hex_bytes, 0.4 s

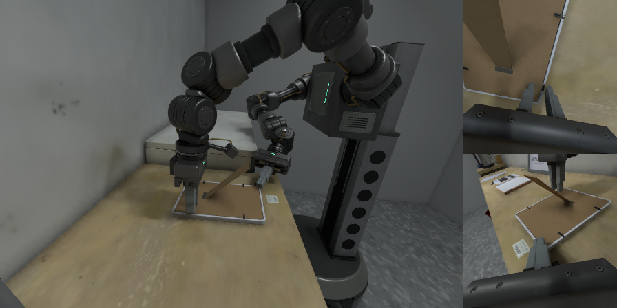R 111 291 562, -44 46 -77, -87 0 50, 0. L -70 282 418, 0 100 1, -4 1 -100, 22. Camera 318, 3 34 94, 100 -8 0

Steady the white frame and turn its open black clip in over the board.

8018087FB7FF800800FFF7F882C870800800801CCA
